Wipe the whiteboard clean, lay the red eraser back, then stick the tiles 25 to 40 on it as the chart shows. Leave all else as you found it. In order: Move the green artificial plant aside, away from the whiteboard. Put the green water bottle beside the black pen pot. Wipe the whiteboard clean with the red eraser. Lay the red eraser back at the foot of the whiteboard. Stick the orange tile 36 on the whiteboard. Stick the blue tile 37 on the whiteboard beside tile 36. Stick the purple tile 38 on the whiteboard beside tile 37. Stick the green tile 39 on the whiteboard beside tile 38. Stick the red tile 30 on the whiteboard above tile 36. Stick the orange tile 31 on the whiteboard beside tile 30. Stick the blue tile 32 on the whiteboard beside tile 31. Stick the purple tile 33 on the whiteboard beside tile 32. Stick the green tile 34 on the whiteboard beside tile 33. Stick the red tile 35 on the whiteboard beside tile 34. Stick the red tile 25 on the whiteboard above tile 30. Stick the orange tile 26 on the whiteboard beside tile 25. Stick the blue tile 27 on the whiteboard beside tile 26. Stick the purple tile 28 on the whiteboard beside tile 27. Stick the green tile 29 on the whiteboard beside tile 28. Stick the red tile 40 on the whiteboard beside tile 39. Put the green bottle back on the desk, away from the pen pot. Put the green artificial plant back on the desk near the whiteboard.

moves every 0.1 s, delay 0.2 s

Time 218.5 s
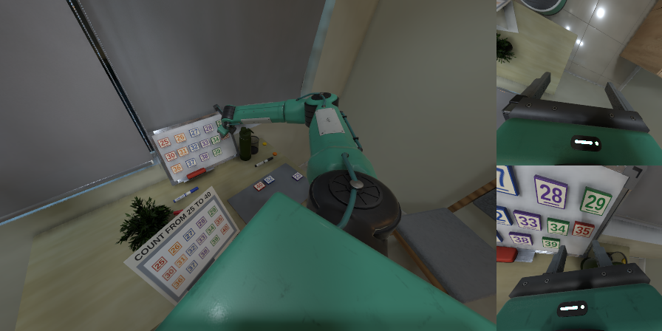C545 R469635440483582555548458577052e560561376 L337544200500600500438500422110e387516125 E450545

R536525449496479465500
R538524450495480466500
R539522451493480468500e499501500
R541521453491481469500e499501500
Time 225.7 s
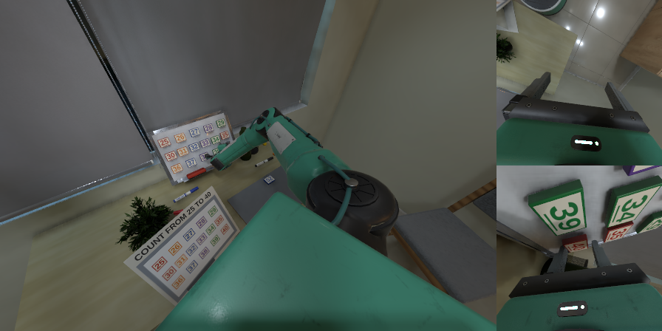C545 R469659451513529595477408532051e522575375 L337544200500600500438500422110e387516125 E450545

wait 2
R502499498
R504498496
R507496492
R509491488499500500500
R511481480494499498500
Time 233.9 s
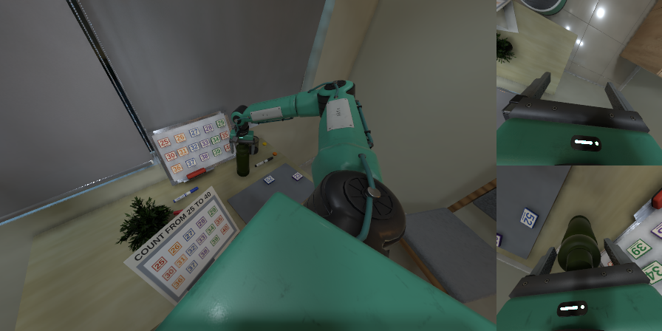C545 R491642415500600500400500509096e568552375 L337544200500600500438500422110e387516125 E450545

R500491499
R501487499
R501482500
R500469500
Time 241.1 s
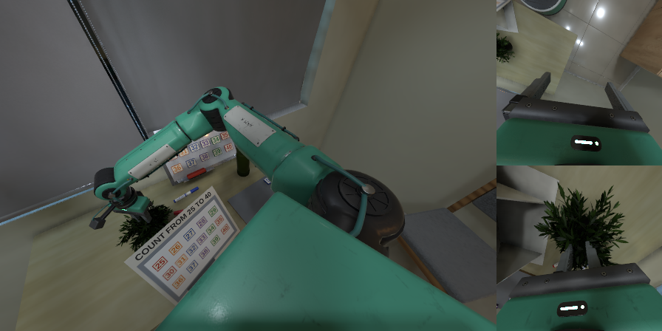C545 R404643319499600500400499510026e480553360 L337545200500600500438500422110e387516125 E450545

hold
R503500500
R503497500
R502491500
R501484500
R502479501
R505478503
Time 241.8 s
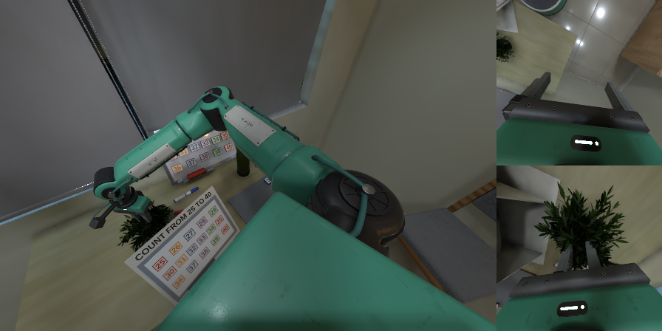C545 R404641319500600500400500509026e481551360 L337545200500600500438500422110e388516125 E450545

R509482510
R515487516500499501500
R521492523500498501500
R525496528500498500500
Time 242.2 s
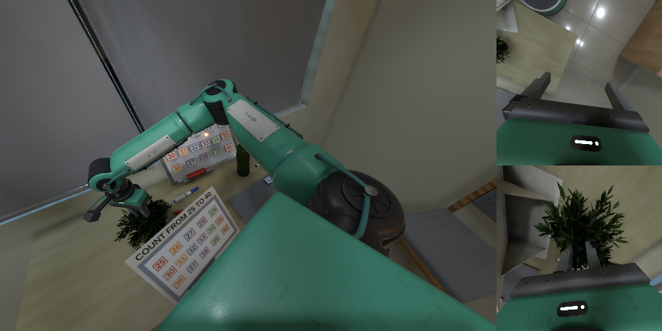C545 R407633322500600500400500509026e486547364 L337545200500600500438500422110e388516125 E450545

R527498531500498499500e527496513
R528498532
R528498532500498500500
R528498532500498500500
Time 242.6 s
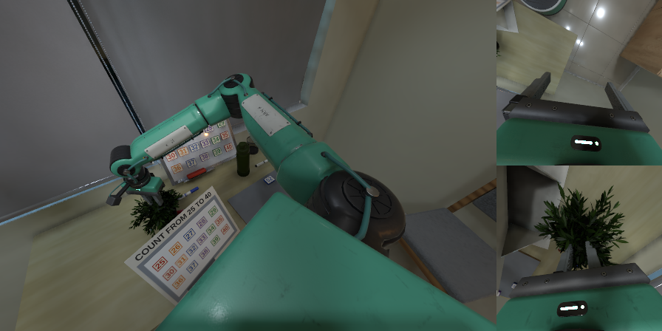C545 R417632334500600500400500506026e499545370 L337544200500600500438500422110e388516125 E450545

R528498532500498500500
R528498532500498500500
R528499532e531498507
R528499532500498500500
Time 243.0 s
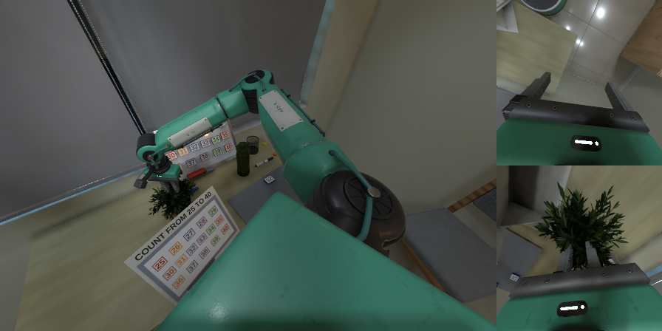C545 R428632348500600500400500503026e514546376 L337544199500600500438500422110e388516125 E450545

R528498531
R528498531501498499500
R528498532501498499500
R527498532500498500500
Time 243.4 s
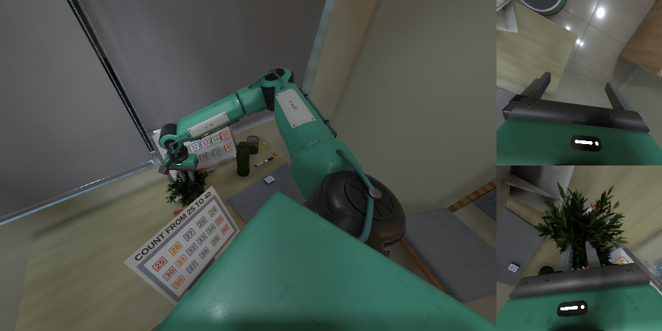C545 R439632363500600500400500500026e528546378 L337544199500600500438500422110e387516125 E450545

R527498531e527502501
R527499530500498500500e523501500
R524502526e519500499
R519505520500499500500
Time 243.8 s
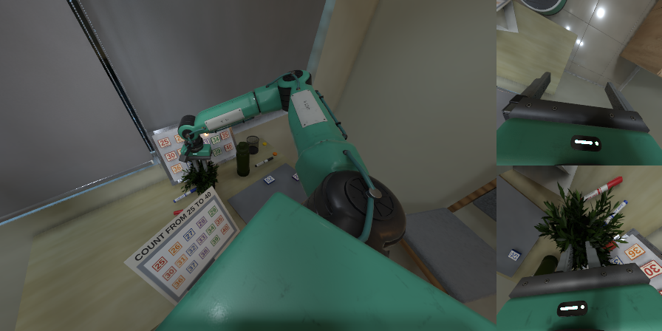C545 R451633377500600500400500498026e540547379 L337545200500600500438500422110e387516125 E450545

R511508513500499500500
R506513507
R503515502
R502514500
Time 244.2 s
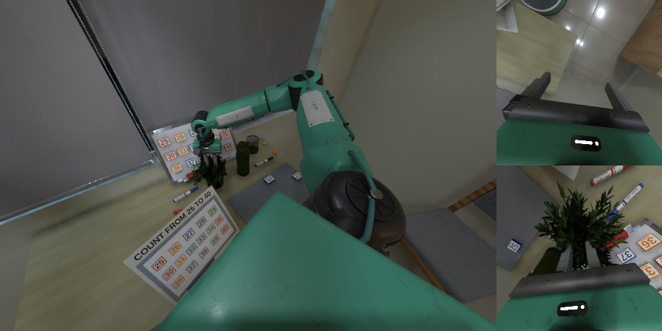C545 R457635385500600500400500495026e544548379 L337544200500600500438500422110e387515125 E450545

R501510499
R501507499
R501503500
R501501499500500500526
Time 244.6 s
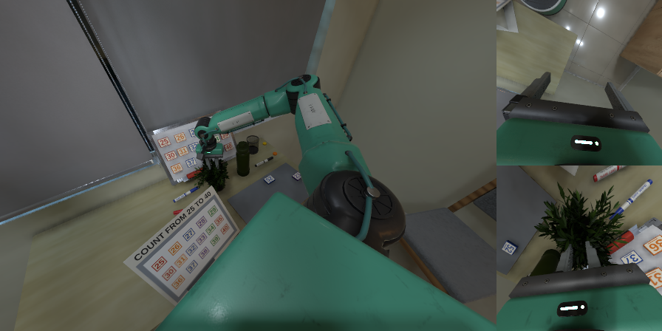C545 R458641385500600500400500495026e543550379 L337544200500600500438500422110e387515125 E450545

R501501499
hold
hold
hold
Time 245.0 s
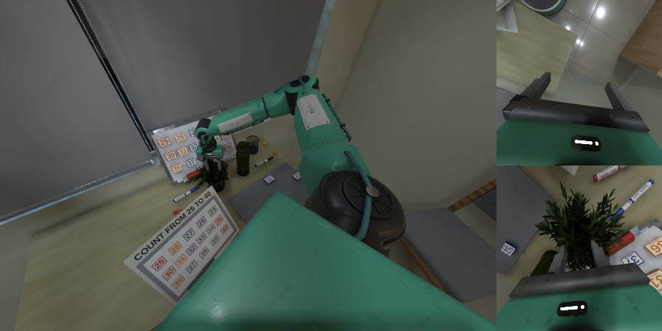C545 R457642386500600500400500495052e543550379 L337544200500600500438500422110e387515125 E450545

hold
R501496500
R501492500
R501487500
R501482500
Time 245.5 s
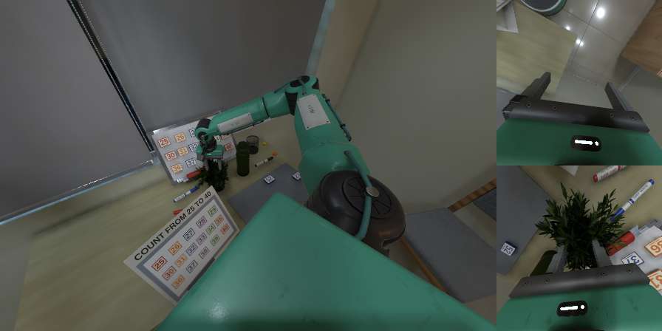C545 R457641386500600500400500495052e543550379 L337544200500600500438500422110e387515125 E450545

R501469499
R502457498e508482498
R507447496
R515443491500500500540
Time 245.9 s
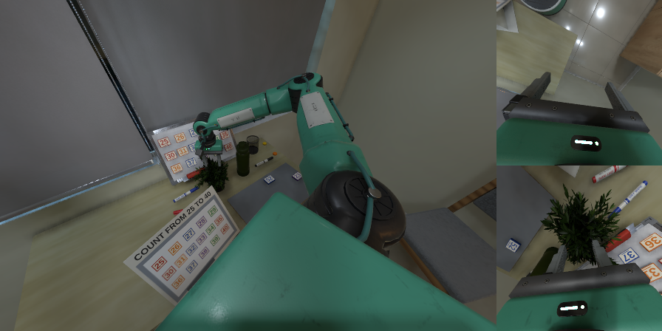C545 R458631385500600500400500495052e546545378 L337544200500600500438500422110e387515125 E450545

R527446484500500500540
R535453479500500500540
R537461479500500499533
R533469481e530497491
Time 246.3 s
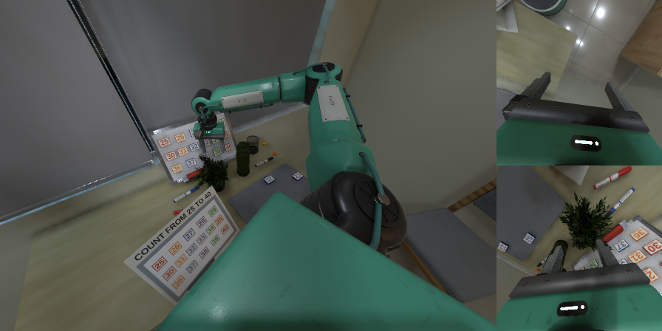C545 R466608381500600500400500495088e561540376 L337544200500600500438500422110e387516125 E450545

R523478486e521496493
R515487491
R507494495
hold
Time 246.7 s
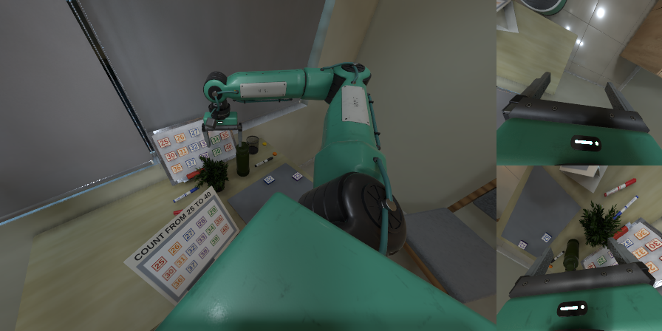C545 R478596374500600501400500495110e571540373 L337544200500600500438500422110e387516125 E450545

R501500499
hold
hold
hold
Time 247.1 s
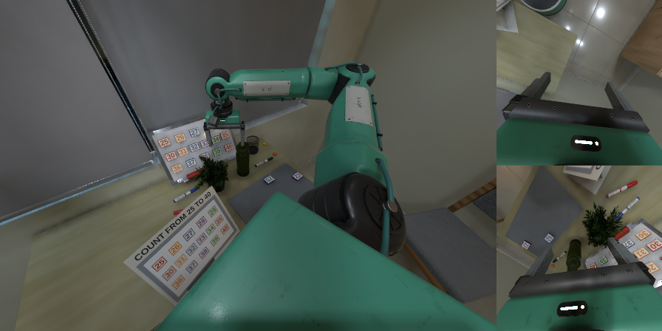C545 R479595373501600500400501495110e571540372 L337544200500600500438500422110e387516125 E450545

hold
hold
R501499499
hold
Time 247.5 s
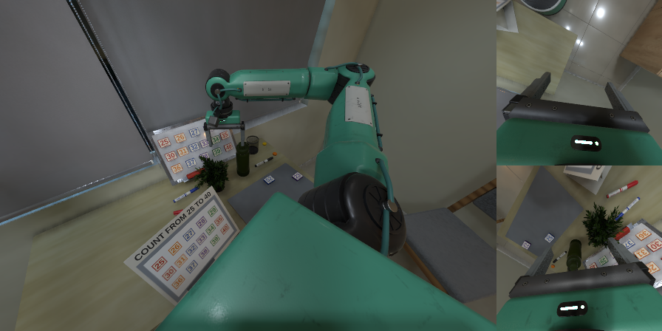C545 R479595373501600500400501495110e571540372 L337544200500600500438500422110e387516125 E450545

hold
hold
hold
hold
